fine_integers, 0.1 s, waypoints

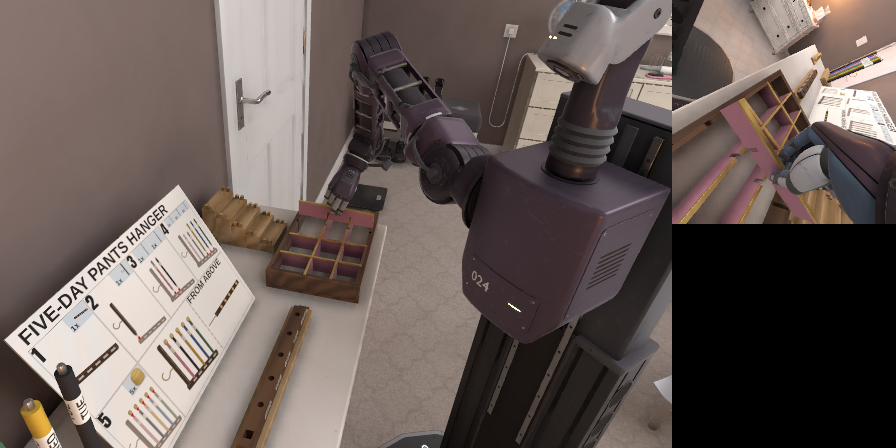R 31 -557 862, 15 -32 -93, 72 69 -12, 0, tips 13 33 104, 18 47 104, 4 46 102, -8 33 56, -18 33 50. Base. Camera 585 283 1467, -46 -70 -54, -85 52 6
3148,-55665,86202,10945,26305,-3494,38,1342,3325,10433,1776,4670,10413,390,4575,10204,-821,3348,5553,-1831,3288,4990,0,0,0

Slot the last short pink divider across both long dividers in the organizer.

3088,-56105,85344,9992,26734,-3367,27,1418,4472,10006,1732,4104,10201,313,4157,9918,-824,3341,5553,-1815,3291,4943,7,31,9
